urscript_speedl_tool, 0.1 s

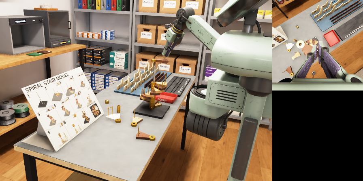R 175 246 1327, -29 87 41, 82 0 57, 3. Base. Camera 604, 1 34 94, 100 -4 0

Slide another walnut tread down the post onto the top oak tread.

speedl(in_tool([0.015, 0.034, 0.033, 0.13, 0.00, -0.22]), a=5)
rq_move(255)
set_base([0.000, 0.000, 0.00])
